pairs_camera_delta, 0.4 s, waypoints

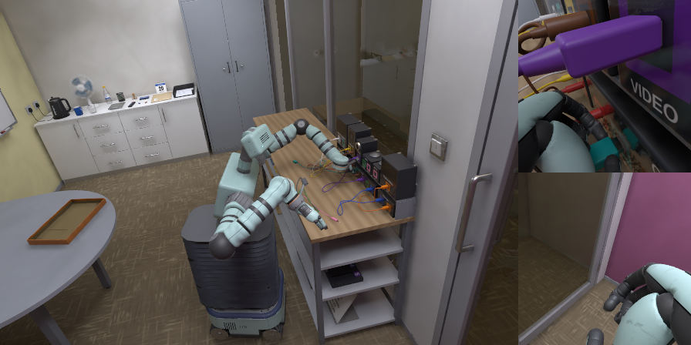R 229 189 1177, 60 58 55, 37 41 -83, 13, tips 14 21 90, 14 57 91, 5 37 62. L 534 -7 1867, 66 58 47, 14 52 -84, 8, tips 13 -24 91, 15 -52 92, 5 -38 53. Base. Camera 1013, -13 -86 -49

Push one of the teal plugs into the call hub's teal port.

R: position x=+1 y=+0 z=+0 rotation rx=+0.0 ry=+0.0 rz=+0.1 grip=-1 thumb thumb_x=+0 thumb_y=+0 thumb_z=+0 index index_x=+0 index_y=+0 index_z=+0 middle middle_x=+0 middle_y=+0 middle_z=-1 | L: position x=+7 y=+0 z=-1 rotation rx=+0.0 ry=+0.0 rz=+0.1 grip=-8 thumb thumb_x=+4 thumb_y=-23 thumb_z=-13 index index_x=+6 index_y=+23 index_z=-18 middle middle_x=+0 middle_y=+0 middle_z=+0 | base forward=+0 left=+0 turn_left=+0.0
